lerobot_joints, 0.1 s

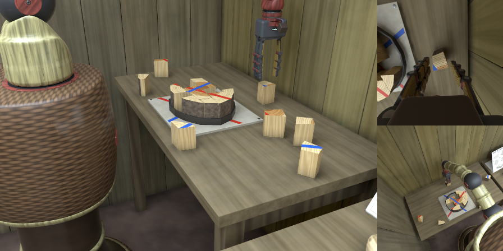R joints -17 46 16 67 0 50 -79, 729 218 115, 0 0 -100, 99 12 0, 53. Torso joints 194. Base. Camera 258 -904 497, 15 88 -44, 98 -17 -1
{"j1.pos": -17.3, "j2.pos": 45.9, "j3.pos": 16.2, "j4.pos": 67.2, "j5.pos": -0.1, "j6.pos": 50.2, "j7.pos": -79.4, "grip.pos": 40, "t1.pos": 193.8, "forward.pos": 0.0, "left.pos": 0.0, "turn_left.pos": 0.0}

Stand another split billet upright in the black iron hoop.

{"j1.pos": -17.3, "j2.pos": 46.1, "j3.pos": 16.3, "j4.pos": 67.1, "j5.pos": -0.1, "j6.pos": 50.0, "j7.pos": -79.3, "grip.pos": 40, "t1.pos": 193.8, "forward.pos": 0.1, "left.pos": 0.0, "turn_left.pos": 0.0}
